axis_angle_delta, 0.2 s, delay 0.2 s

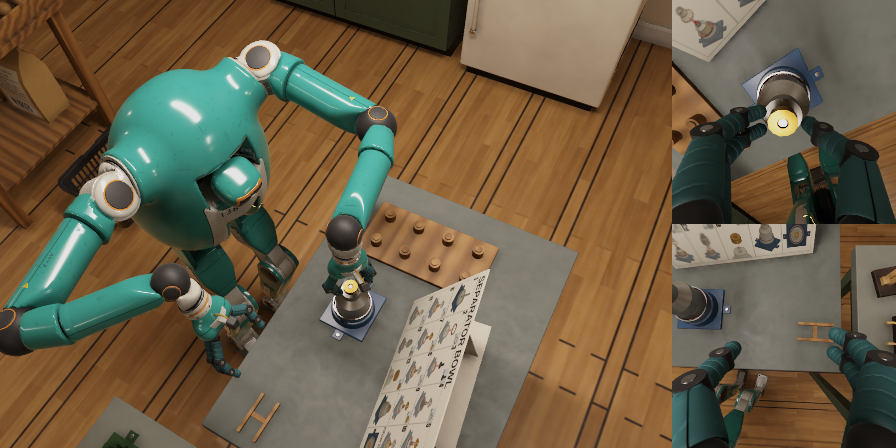R 432 -269 199, 47 13 -87, 25 -97 0, 97, tips 0 -57 146, 12 57 146, -12 57 146. L 489 -3 134, -1 1 -100, -39 -92 0, 38, tips 0 28 145, 12 -27 147, -12 -27 147. Base. Camera 950 -455 1397, -40 37 -84, 76 65 -7

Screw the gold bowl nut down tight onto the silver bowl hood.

right position: 0.0 0.0 0.0; gripper: 9.7; thumb: 0.0 0.0 0.0; index: 0.0 0.1 0.1; middle: 0.0 0.0 0.1
left position: 0.1 0.0 0.0; rotation: 0.01 -0.01 1.00 48.7; thumb: 0.0 0.0 0.0; index: 0.0 0.0 0.0; middle: 0.0 0.0 0.0
base: 0.0 0.0 0.0
